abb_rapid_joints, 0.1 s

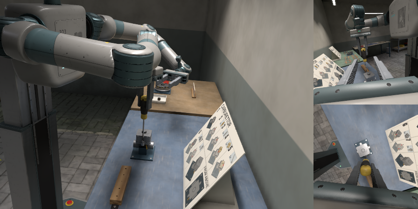R joints 87 11 -88 119 -92 93 -144, 430 44 255, 0 0 -100, 95 -32 0, 33. L joints 70 72 -100 100 -4 70 61, 450 262 286, -17 -99 -3, -99 17 1, 56. Torso joints 824. Base. Camera 743 -910 660, -25 90 -37, 96 29 6
T_ROB_R: MoveAbsJ [87.0,11.0,-87.6,119.0,-92.1,93.0,-143.6], vmax, fine, tool0;
T_ROB_R: g_MoveTo 32.8;
T_ROB_L: MoveAbsJ [70.3,72.4,-100.4,99.7,-3.6,70.4,61.5], vmax, fine, tool0;
T_ROB_L: g_MoveTo 56.2;
Set_torso [824.1];
Set_base [0.0,0.0,0.0];

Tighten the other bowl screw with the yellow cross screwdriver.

T_ROB_R: MoveAbsJ [86.7,11.0,-88.1,119.0,-92.5,92.6,-161.7], vmax, fine, tool0;
T_ROB_R: g_MoveTo 0.0;
